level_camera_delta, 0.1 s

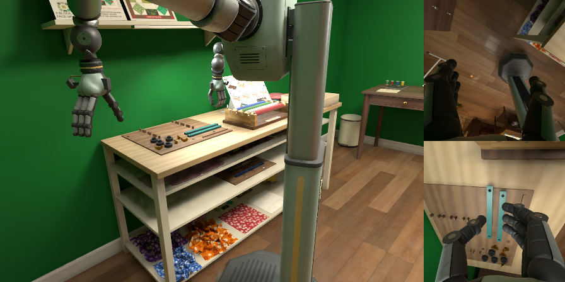R 6 345 1611, -11 99 8, 74 13 -66, 29, tips 0 -24 145, 23 22 146, 0 22 146, -23 22 147. L -333 209 772, 0 100 0, 40 0 91, 126, tips 0 76 145, 23 -74 147, 0 -74 147, -23 -74 147. Base. Camera 503, -2 34 94, 100 5 0

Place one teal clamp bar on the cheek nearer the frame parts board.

R477525473495506494501t500500500i500500500m500500500r500500500 L499501499500500500500 B500500500
